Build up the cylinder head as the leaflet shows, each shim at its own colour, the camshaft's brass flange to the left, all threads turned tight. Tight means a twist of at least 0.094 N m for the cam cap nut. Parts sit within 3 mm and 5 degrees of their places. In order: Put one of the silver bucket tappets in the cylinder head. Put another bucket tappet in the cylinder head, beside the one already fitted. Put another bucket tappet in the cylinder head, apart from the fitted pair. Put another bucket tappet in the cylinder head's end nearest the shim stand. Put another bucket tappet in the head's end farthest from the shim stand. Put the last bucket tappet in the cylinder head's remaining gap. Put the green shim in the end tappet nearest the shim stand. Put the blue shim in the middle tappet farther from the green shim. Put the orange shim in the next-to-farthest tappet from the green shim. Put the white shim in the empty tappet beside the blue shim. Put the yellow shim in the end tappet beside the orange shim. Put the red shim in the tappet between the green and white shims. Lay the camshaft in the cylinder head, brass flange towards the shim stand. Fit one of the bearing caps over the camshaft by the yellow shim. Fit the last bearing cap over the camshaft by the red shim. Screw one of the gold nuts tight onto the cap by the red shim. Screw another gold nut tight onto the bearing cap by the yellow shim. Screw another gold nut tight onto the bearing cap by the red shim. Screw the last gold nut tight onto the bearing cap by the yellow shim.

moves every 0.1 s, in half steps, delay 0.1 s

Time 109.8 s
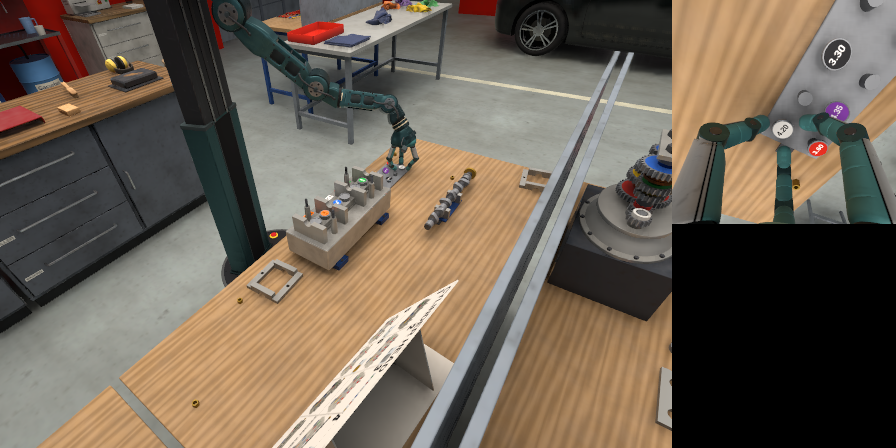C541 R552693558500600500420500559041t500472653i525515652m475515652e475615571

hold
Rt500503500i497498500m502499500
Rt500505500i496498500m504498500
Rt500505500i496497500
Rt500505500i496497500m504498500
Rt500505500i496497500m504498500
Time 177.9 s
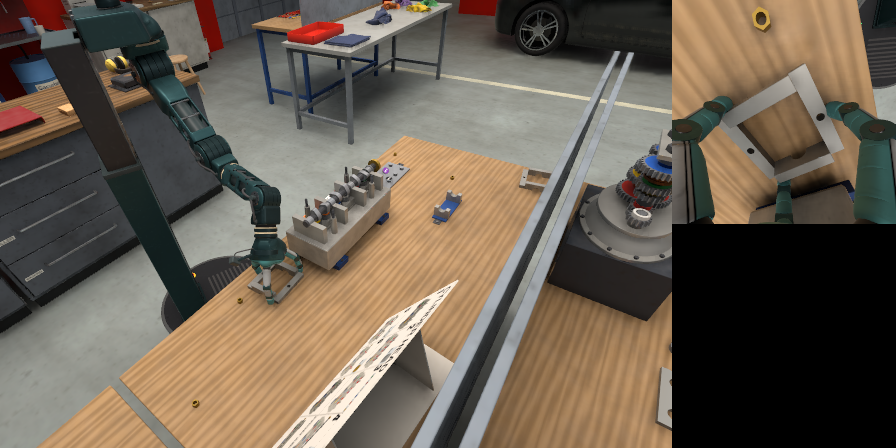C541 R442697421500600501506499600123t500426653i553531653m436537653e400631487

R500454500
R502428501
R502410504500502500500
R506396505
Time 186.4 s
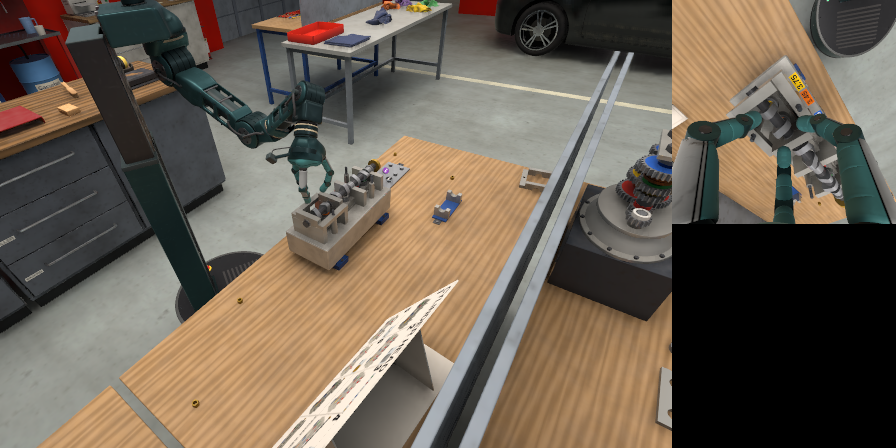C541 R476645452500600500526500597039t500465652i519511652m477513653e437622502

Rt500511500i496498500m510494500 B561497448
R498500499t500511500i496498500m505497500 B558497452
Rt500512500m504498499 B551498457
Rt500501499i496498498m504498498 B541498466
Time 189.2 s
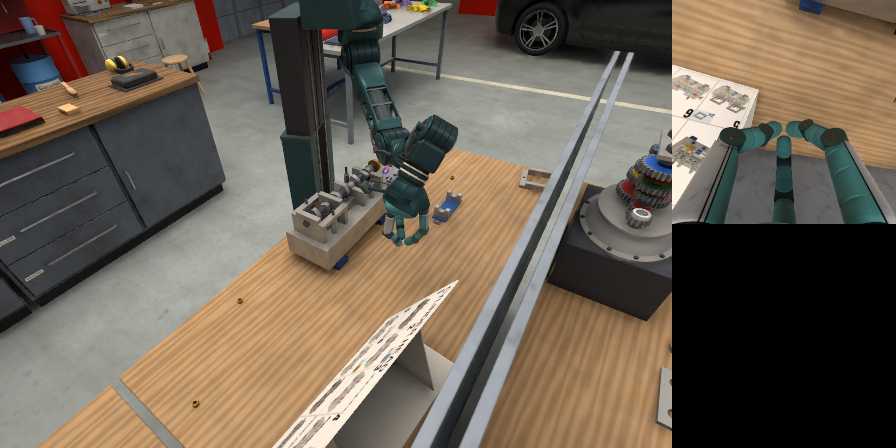C541 R528645400500600500583500556008t500488652i510506652m489506652e532622464

B509499495
hold
R496498503
hold
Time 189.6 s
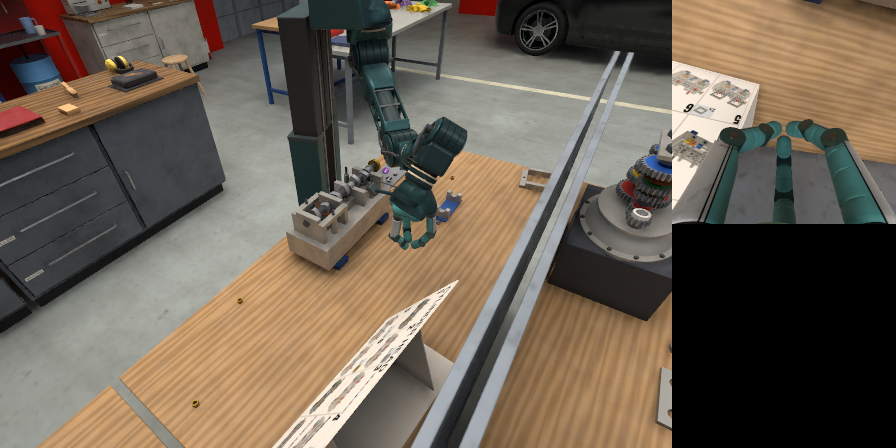C541 R530645399500600500583500555008t500488652i510506652m489506652e534622463

hold
hold
hold
hold
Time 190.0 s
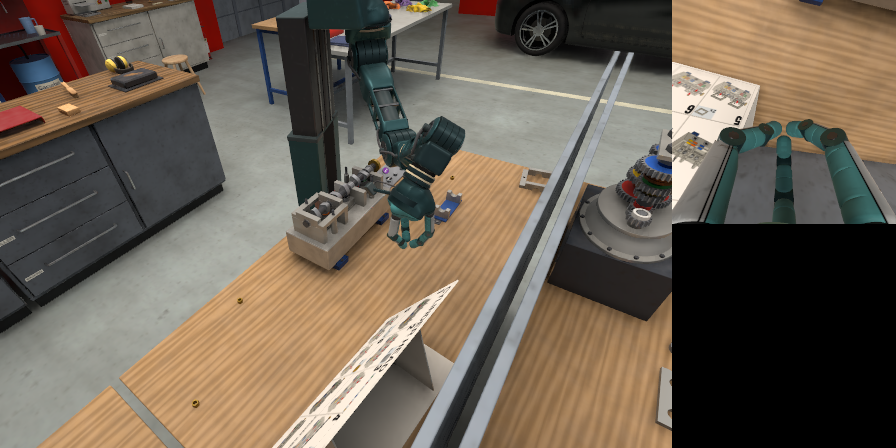C541 R530645399500600500584500555008t500488652i510506652m489506652e533622463

hold
R514504516500494500500 B500500500
R533508532500488500500
R551512543500480500500
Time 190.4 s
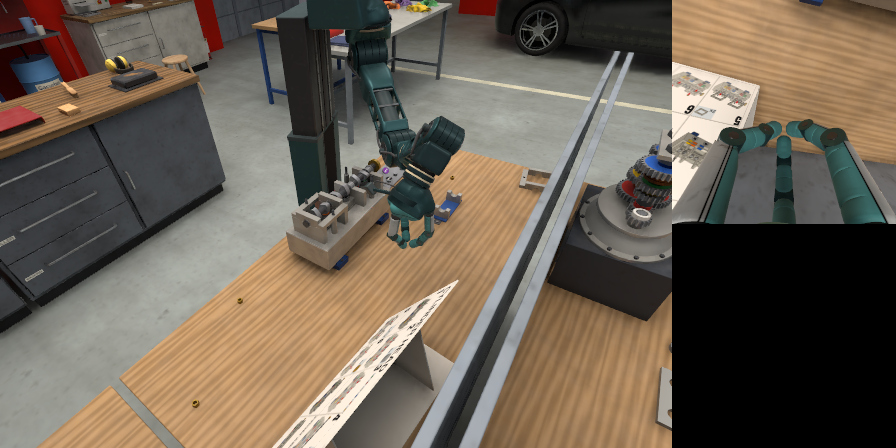C541 R531645401500600500582500557008t500488652i510506652m489506652e535625465

R558514550500472498500
R556514552498466498500
R552514551500464500500
R549512547500464500500
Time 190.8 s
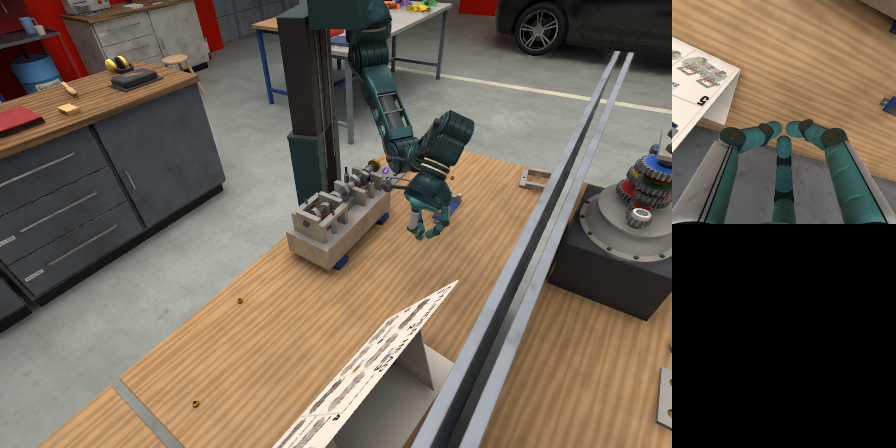C541 R543648411501600499568500574008t500488652i510506652m489506652e540635473

R549512545500462498500
R549514545500462498500
R549514545500464500500
R551512547500464500500
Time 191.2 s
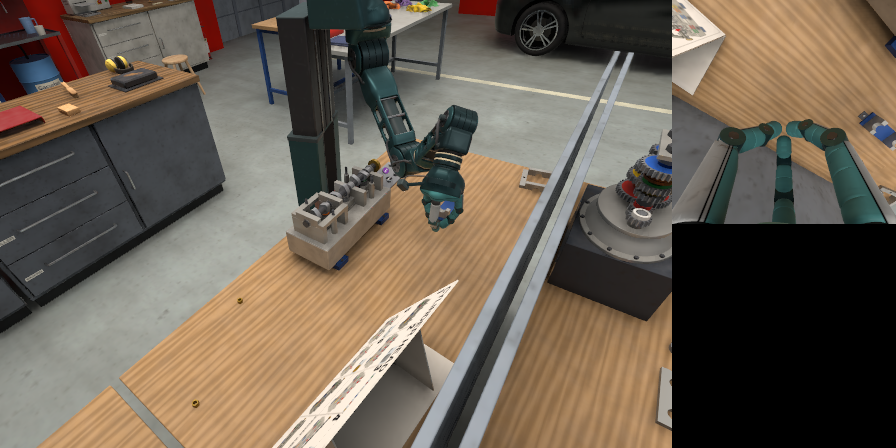C541 R554651421502600499544501590008t500488652i510506652m489506652e544642481

R554512549500462500500
R556514552500462498500
R563516557500464498500
R570518564498468498500
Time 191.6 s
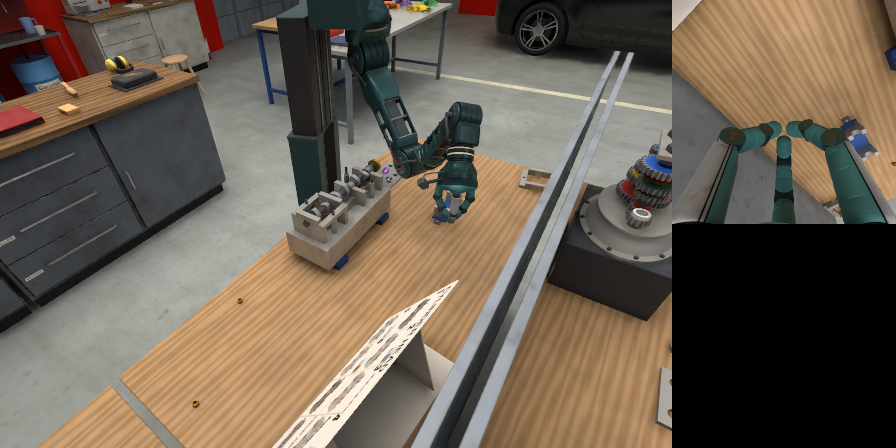C541 R566654432502600498518501598008t500488652i510506652m489506652e548647489

R575520570498474498500
R577520572500478500500
R579520571500484500500
R579520571500488498500
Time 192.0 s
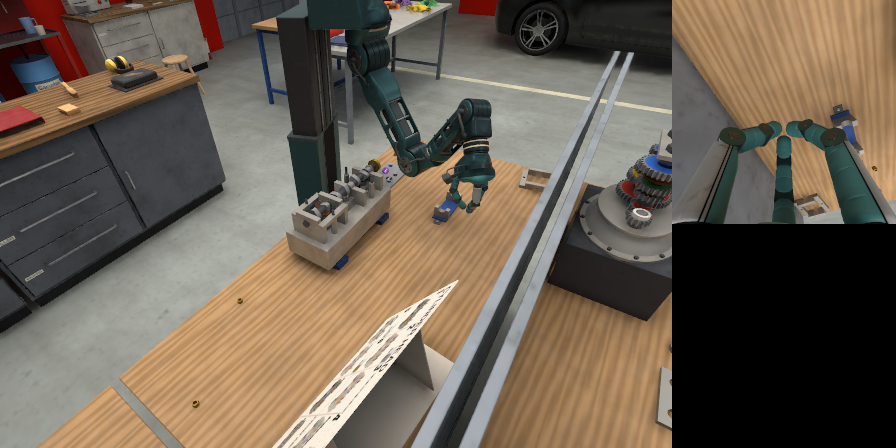C541 R585659449503600497497503600008t500488652i510506652m489506652e554652500

R577520572500490498500
R577520572500498498500
R578520573500504498500
R578520573500506498500
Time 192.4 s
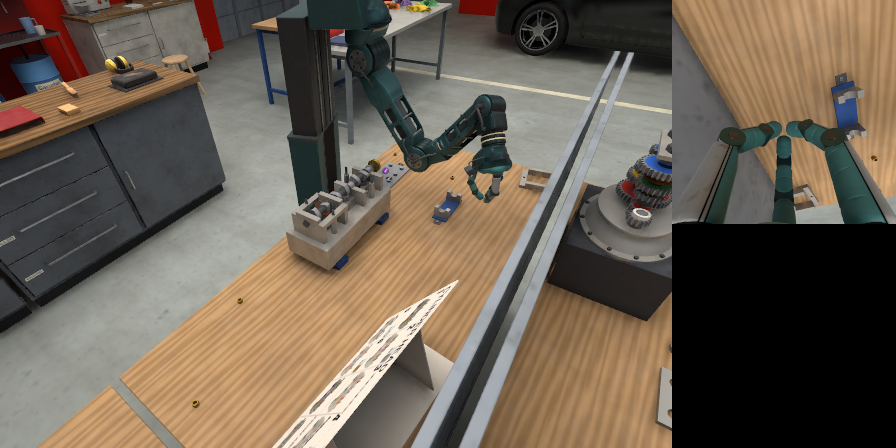C541 R600662463504600497494503600008t500488652i510506652m489506652e560653510

R579520571
R579518571500496498500
R577518572498488498500
R577520572498482498500
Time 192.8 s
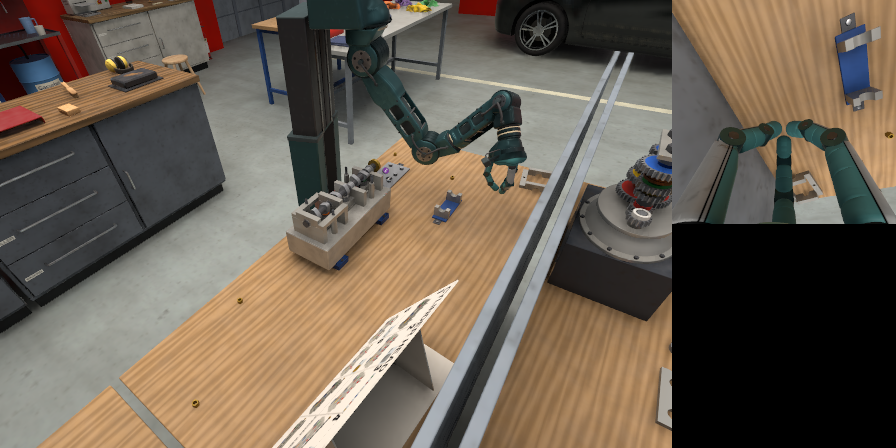C541 R619667481505600496492505600008t500488652i510506652m489506652e567652520

R578520573498478498500
R578520573500474498500
R577520572500474498500
R579522571498474498500
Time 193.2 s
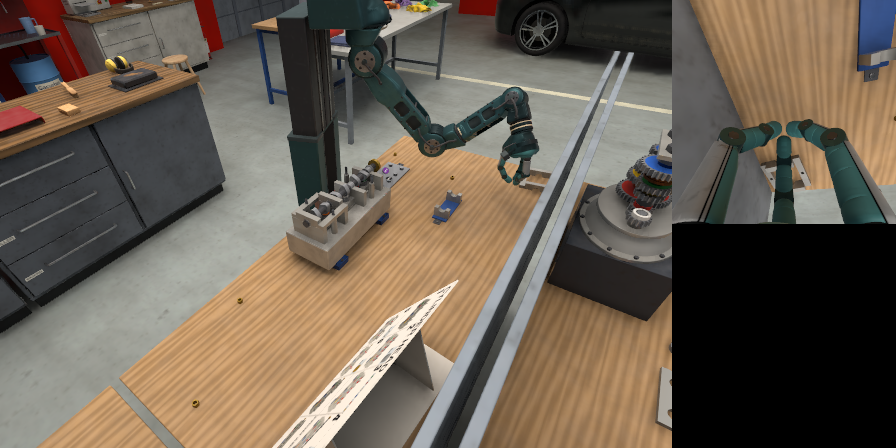C541 R634671495506600495477506597008t500488652i510506652m489506652e573649528

R579524571498474498500
R577524572498472498500
R577524572498472498500
R577524570498474498500
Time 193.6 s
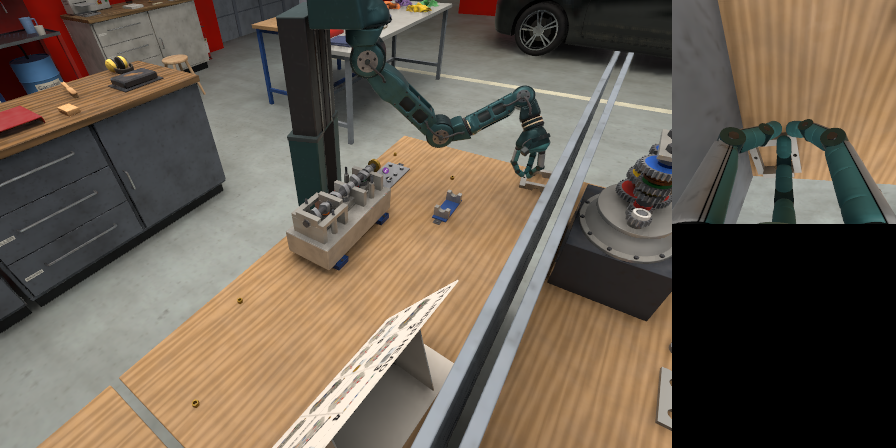C541 R651677510507600495458508590008t500488652i510506652m489506652e580644535

R575526568498474498500
R566530563498476498500
R556532550498480498500
R535534529498488498500
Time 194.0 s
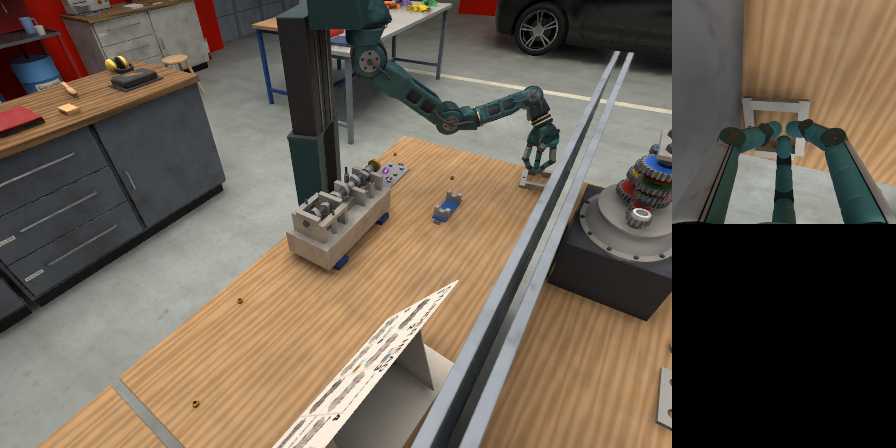C541 R668684526508600494441509580008t500488652i510506652m489506652e587635541

R516532512500494498500
R504520501
hold
hold
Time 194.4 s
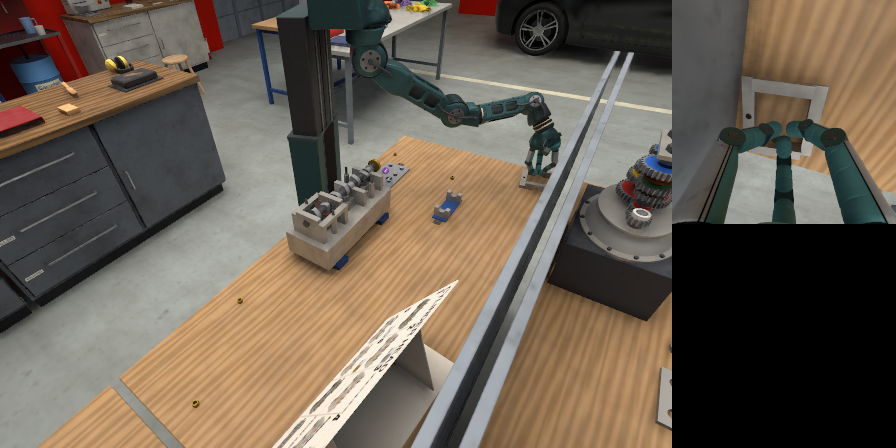C541 R670688528508599494438510578008t500488652i510506652m489506652e588633542

R500500500
R500504500
R502518500
R504532501
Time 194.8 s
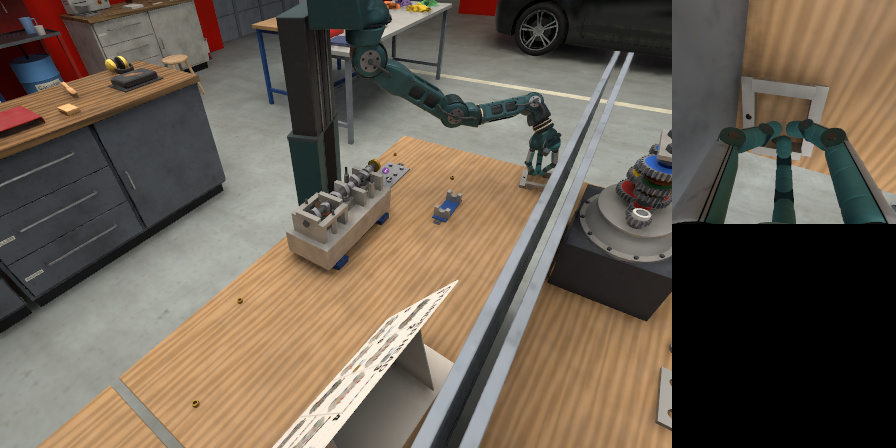C541 R670689528509599494439510578008t500488652i510506652m489506652e588633542

R502534502
R498530502
R493520505
R485510508
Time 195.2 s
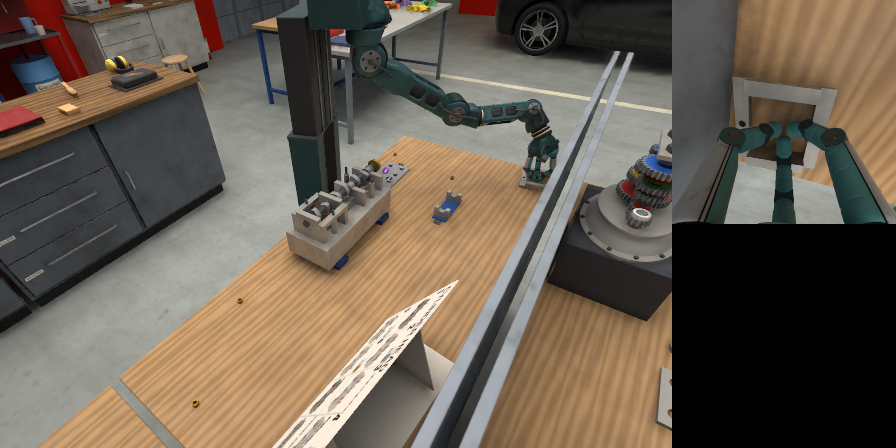C541 R670696528508599494439510578008t500488652i510506652m489506652e588633542

R481502509
R479500509
R479500511
R479502511
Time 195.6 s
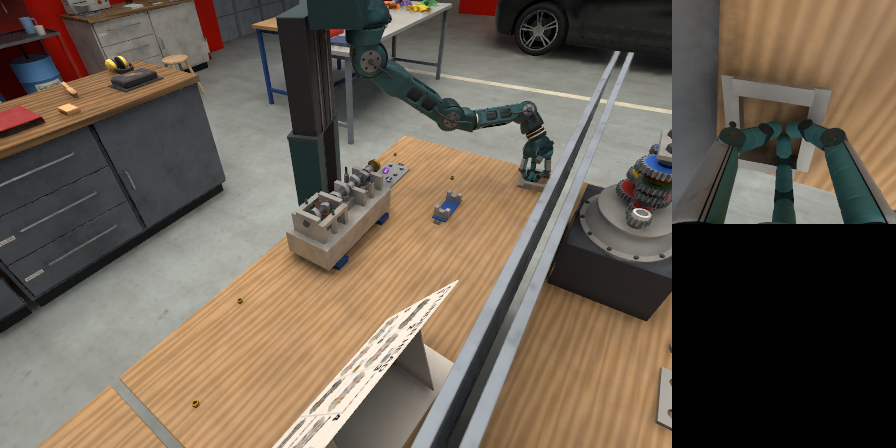C541 R666696530509599494439510578007t500488652i510506652m489506652e584639543

R479502511
R481500511i502501501
R481502509
R481502509
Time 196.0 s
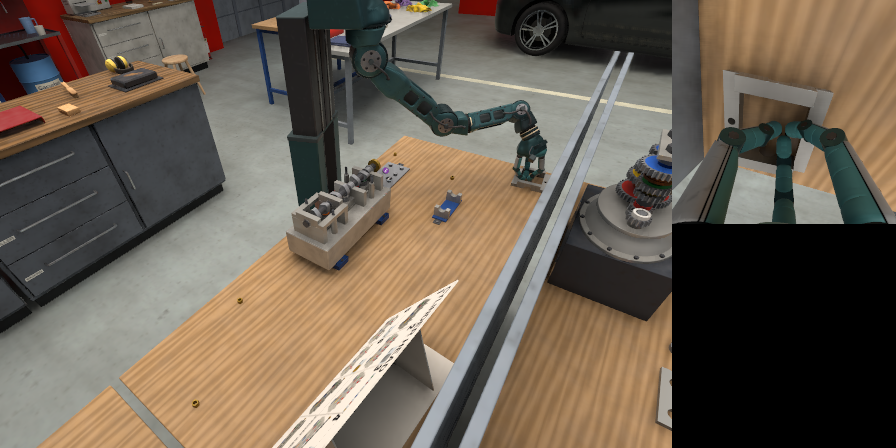C541 R662696532509599494439510578007t500488652i510506652m489506652e580643544

R479502511i502501501
R481500511
R492498503i503502502
R506492497
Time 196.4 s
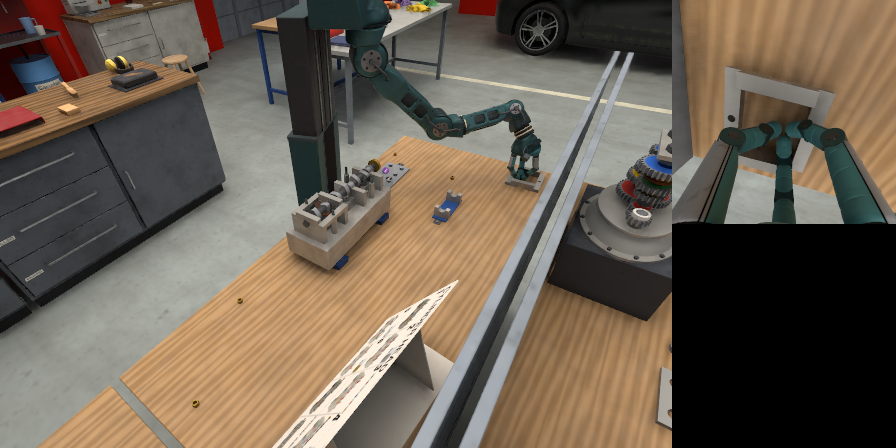C541 R658696535509599494439510578008t500488652i510506652m489506652e577646545

R511478494i501501501
R509466495i499499499
R506474497
hold
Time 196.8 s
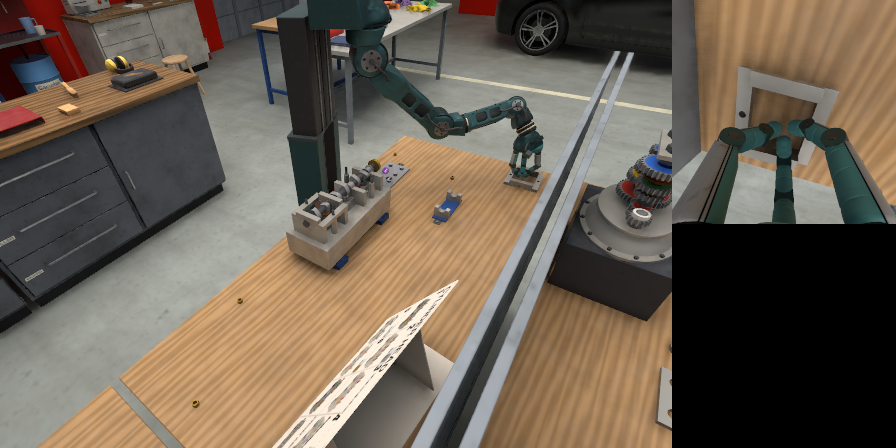C541 R660691534509599494439510578009t500488652i512507653m489506652e579644545

hold
hold
R500492500500498500500t500497500i502501500m497502501
R500482498500496502500t500491500i507504500m492504501
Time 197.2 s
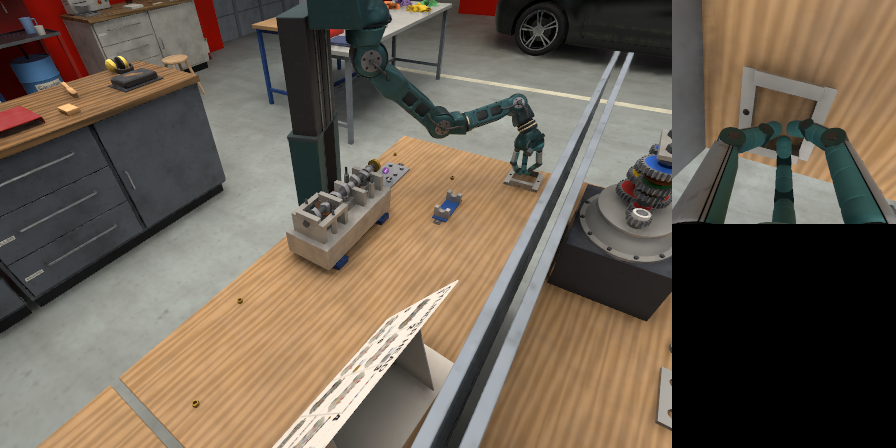C541 R660690534509599494438510578009t500487652i511506652m489506652e579644545

R500482498500494502500t500486500i512507500m488507500
R502486498501490504500t500484500i515509500m485508500
R502492498503486504500t500483500i516509500m484509500
R501494496503484506500t500483500i516509500m484509500
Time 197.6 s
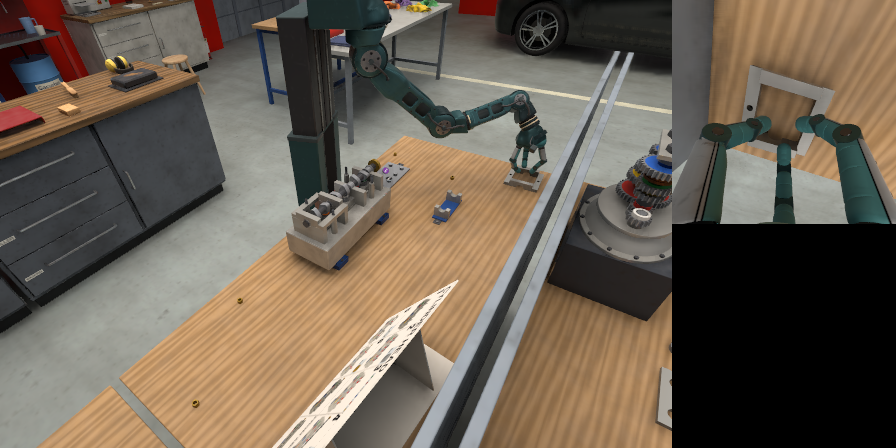C541 R660687533506600496431507572050t500466653i529517652m471517653e580643544

R501498494503482506500t500482500i516509500m484509500
R503496493503480506500t500482500i516509500m484509500
R503498495503482506500t500482500i517510500m484509500
R501500496505484505500t500483500i517510500m484509500
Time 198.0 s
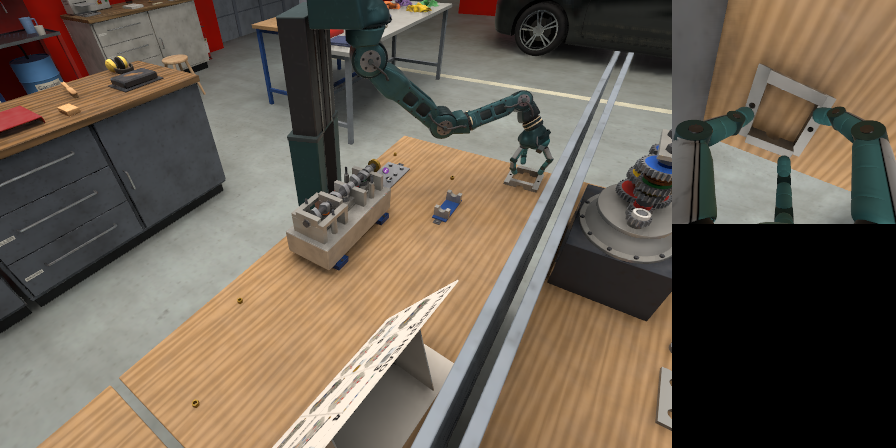C541 R660687532502600498422503562096t500443653i548528653m452528653e581643542

R501506496503488504500t500483500i516509500m484509500
R501508496502490502500t500483500i516509500m484509500
R500512500502494502500t500482499i515509499m484509499
R498516500t500489500i512507499m488507499
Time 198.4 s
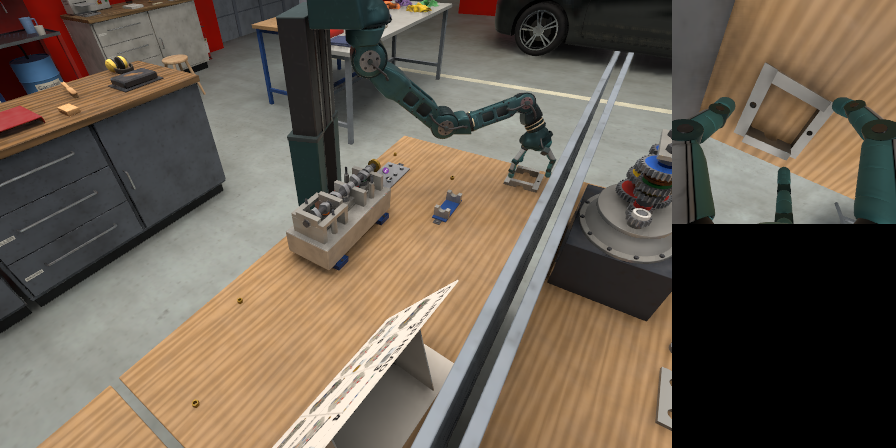C541 R660689532500600500418500557142t500420652i568539653m432539653e581642540

R500512500t500493500
Rt500496500m497502500
R500500500t500498499
Rt500500499
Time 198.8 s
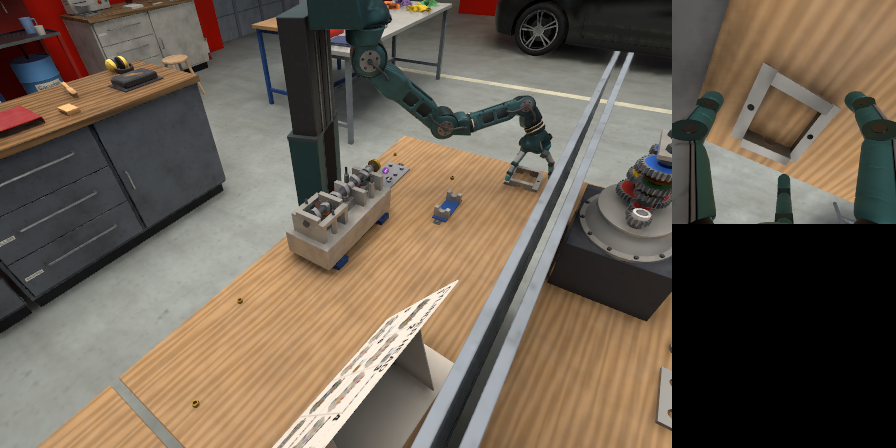C541 R661690531500600500418500557148t500415652i573542652m427542652e581642540

Rt500501500
hold
R500506500t500506500i495497500m504497500
R502518502t500506500
R502526502t500505500i495497500m504498500
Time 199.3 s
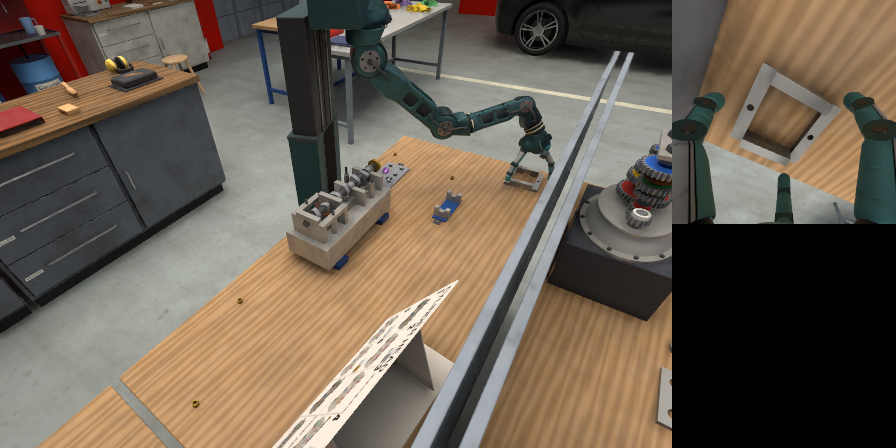C541 R661692532500600500418500557143t500421652i569540652m431540653e581643540

R500528502t500503500i495497500m504498500
R498524500t500503500i495497500m504498500
R500516500i495497500m504498500
R500508500t500503500i501500500m501500500
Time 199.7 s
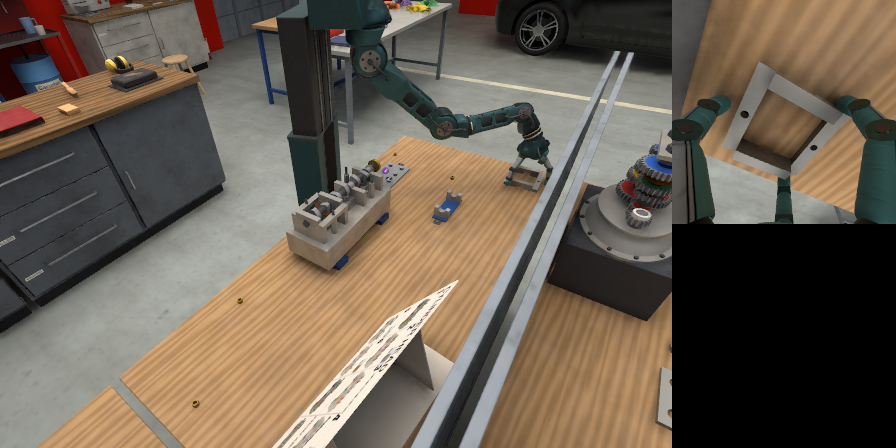C541 R661697532500600500418500557134t500425652i564537652m434538652e580643540

Rt500503500m499500500
Rt500503500
Rt500503500
Rt500503500
hold
Rt500502500
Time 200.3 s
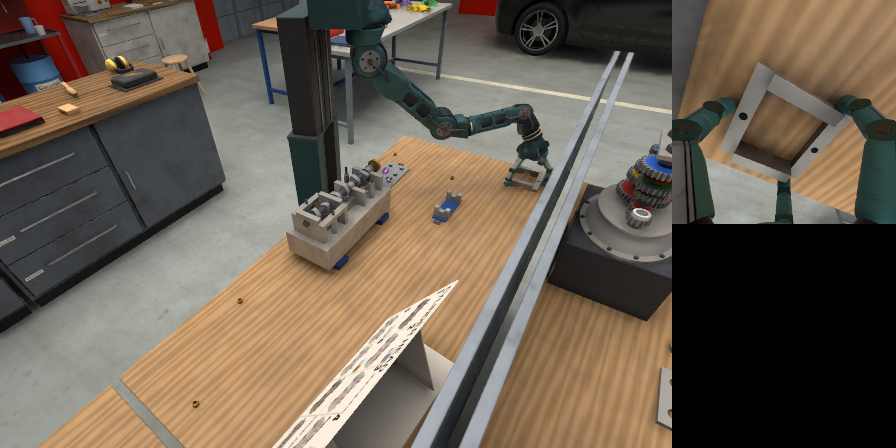C541 R661697532500600500418500557131t500431652i566538652m433539652e580643540

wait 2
Rt500501500
Rt500499500i495497501m504498501
Rt500505502i487493503m512493503
Rt500501500i499500500m504498500
Rm499501500
Rt500500501i493496501m506497501
Rt500506501i485491502m514492502
Rt500512502i479488503m520488503
Rt500511501
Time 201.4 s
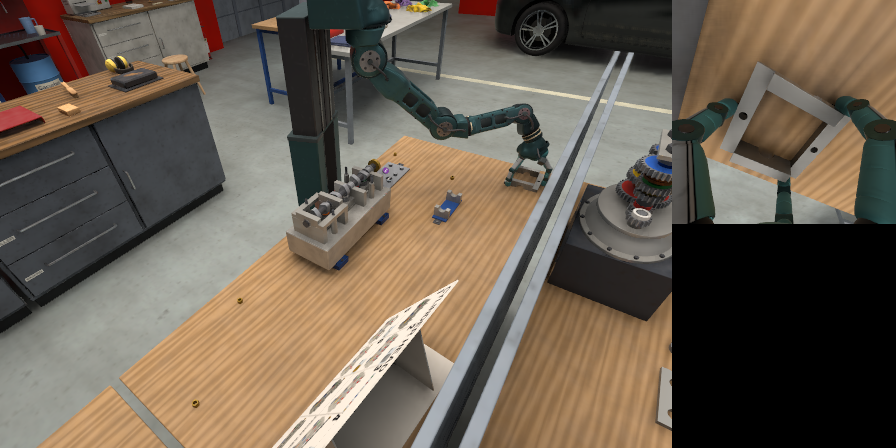C541 R661697532500600500418500557126t500434654i563536653m436537653e580643540

hold
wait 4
R500482498
R497462496
R495438491500502500500
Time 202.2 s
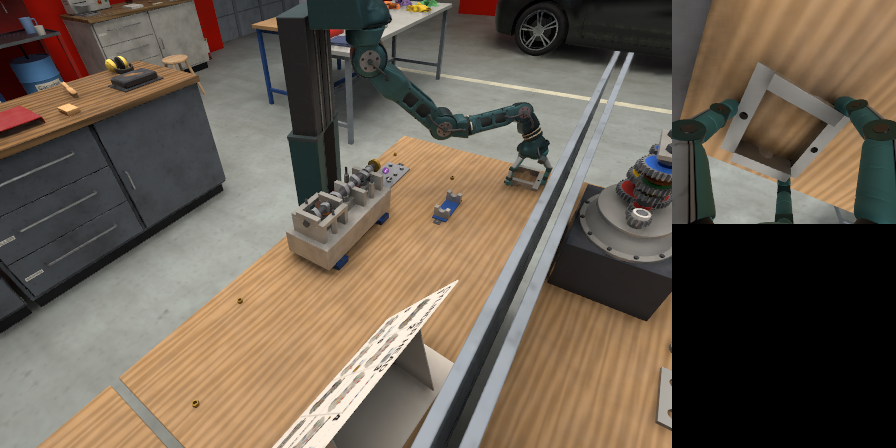C541 R660692531500600500418500557125t500434654i563536653m436537653e580643540

R485424482500504500500
R476414471500504500500
R466412463500504502500
R463414455500504502500
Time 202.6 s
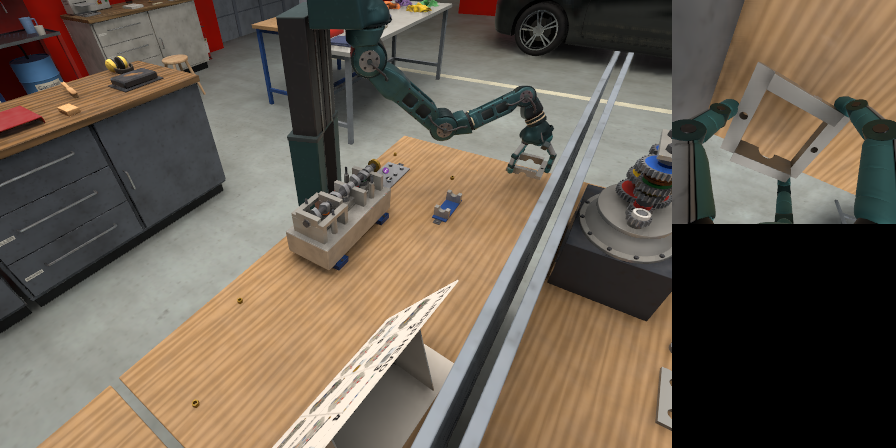C541 R654673525500600500420500560125t500434654i563536653m436537653e580643538

R460416451500506500500
R458420448500506500500
R456422448500504502500
R456424448500504502500
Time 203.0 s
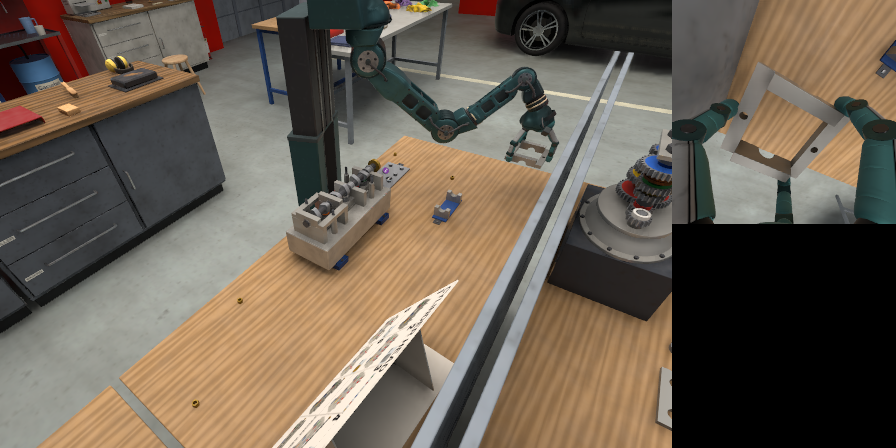C541 R646658515501600500422500563125t500434654i563536653m436537653e581642532

R458426452500506502500
R466436459
R473450468
R485472480498502500500
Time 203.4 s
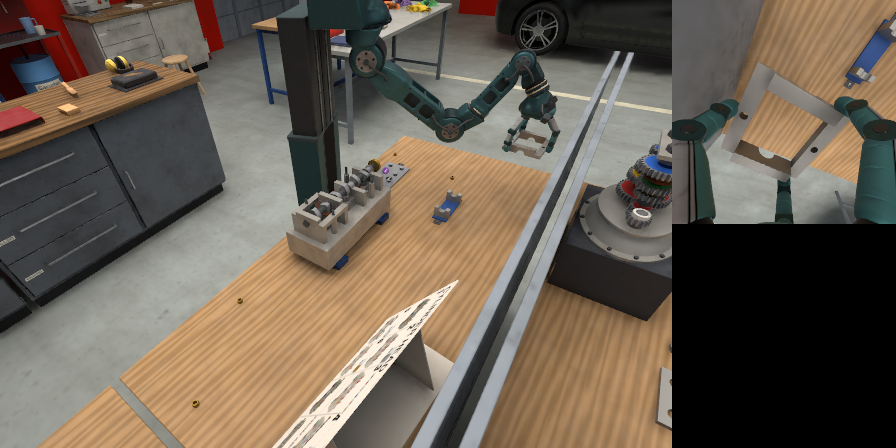C541 R638644506500600500424500565125t500434654i563536653m436537653e584638526

hold
hold
hold
Ri480489502m520489503
